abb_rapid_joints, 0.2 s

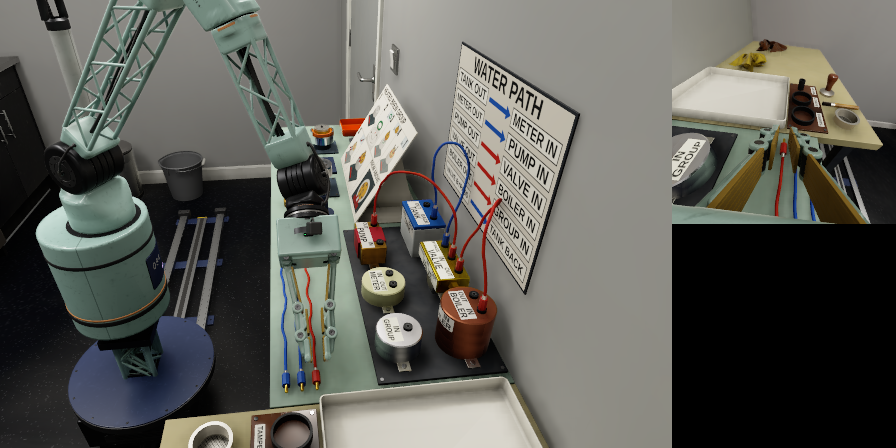R joints 31 36 120 -102 46 -28, 587 -610 69, 0 -82 -57, -100 1 -1, 20. Torso joints 31. Camera 554 -1172 701, 10 83 -55, 99 -12 0
MoveAbsJ [30.8,36.3,120.2,-102.3,46.4,-27.6], vmax, fine, tool0;
g_MoveTo 19.8;
Set_torso [30.6];

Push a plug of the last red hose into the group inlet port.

MoveAbsJ [30.8,37.3,120.4,-103.1,46.7,-26.6], vmax, fine, tool0;
